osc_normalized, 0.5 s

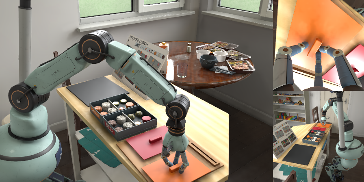R 495 -277 34, 1 0 -100, -34 94 -1, 26, tips 0 -40 147, 10 5 147, -10 6 147. Base. Camera 196 -1033 752, 18 88 -45, 98 -20 0

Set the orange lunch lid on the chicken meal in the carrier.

[0.006, -0.013, -0.004, 0.000, 0.000, 0.000, 0.64, 0.000, 0.085, 0.013, 0.030, 0.019, 0.000, -0.032, 0.019, 0.000, 0.000, 0.000, 0.000]
